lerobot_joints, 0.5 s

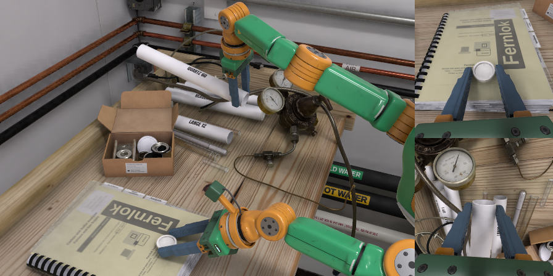R joints 117 26 86 40 53 95 160, 279 -523 1084, -18 -20 -96, 77 58 -27, 40. L joints 70 -24 -63 33 -149 36 24, 546 -193 983, 67 -52 -53, -61 -79 0, 39. Torso joints 809. Camera 653 385 1611, -25 -79 -56, -95 30 0
{"right_j1.pos": 117.1, "right_j2.pos": 26.5, "right_j3.pos": 86.4, "right_j4.pos": 40.4, "right_j5.pos": 53.5, "right_j6.pos": 94.8, "right_j7.pos": 160.4, "right_grip.pos": 50, "left_j1.pos": 70.0, "left_j2.pos": -23.9, "left_j3.pos": -63.1, "left_j4.pos": 33.1, "left_j5.pos": -148.9, "left_j6.pos": 36.4, "left_j7.pos": 23.8, "left_grip.pos": 49, "t1.pos": 808.6}

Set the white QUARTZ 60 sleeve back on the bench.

{"right_j1.pos": 110.9, "right_j2.pos": 27.9, "right_j3.pos": 89.9, "right_j4.pos": 44.2, "right_j5.pos": 55.7, "right_j6.pos": 89.9, "right_j7.pos": 159.7, "right_grip.pos": 0, "left_j1.pos": 72.4, "left_j2.pos": -22.5, "left_j3.pos": -70.7, "left_j4.pos": 33.8, "left_j5.pos": -143.3, "left_j6.pos": 35.4, "left_j7.pos": 27.6, "left_grip.pos": 70, "t1.pos": 809.0}
